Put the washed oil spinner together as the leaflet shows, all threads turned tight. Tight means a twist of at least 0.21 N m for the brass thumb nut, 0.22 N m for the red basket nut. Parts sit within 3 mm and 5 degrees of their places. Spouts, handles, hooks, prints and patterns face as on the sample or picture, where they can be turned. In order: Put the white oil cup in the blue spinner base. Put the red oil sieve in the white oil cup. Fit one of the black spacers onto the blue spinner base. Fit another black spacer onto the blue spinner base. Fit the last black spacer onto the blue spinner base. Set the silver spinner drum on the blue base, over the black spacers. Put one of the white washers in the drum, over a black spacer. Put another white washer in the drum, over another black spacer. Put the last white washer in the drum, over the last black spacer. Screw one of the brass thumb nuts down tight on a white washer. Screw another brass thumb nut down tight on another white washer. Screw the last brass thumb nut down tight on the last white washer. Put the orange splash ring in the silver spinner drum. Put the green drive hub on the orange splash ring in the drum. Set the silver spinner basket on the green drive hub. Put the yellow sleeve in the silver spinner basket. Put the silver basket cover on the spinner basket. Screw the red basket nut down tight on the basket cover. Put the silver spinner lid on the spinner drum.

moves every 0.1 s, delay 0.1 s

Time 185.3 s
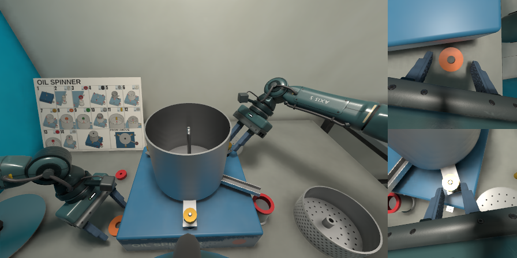C538 R530590344442576472456500590031e605545298 L448614292534593488469499405070e371540258 E498538

R477500491
R482499489
R496499492
R513499501
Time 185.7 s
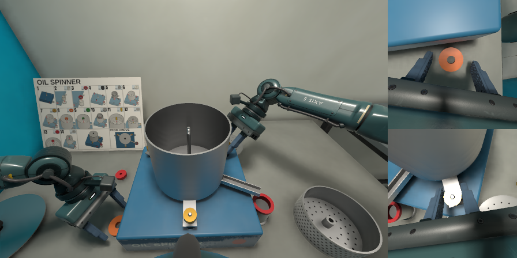C538 R524590341442577471455500589031e603545299 L448614292534593488469499405070e371540258 E498538

R523500509
R518500511
R504501509
R487500500
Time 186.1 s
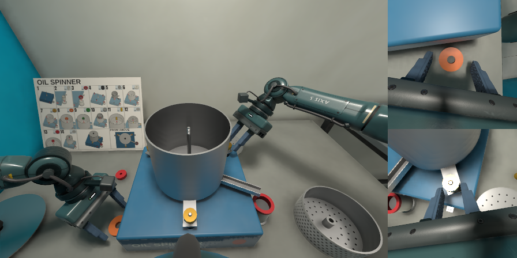C538 R530590344442576472456500590031e605545298 L448614292534593488469499405070e371540258 E498538

R478500491
R482500489
R495500492e505496496
R513500500
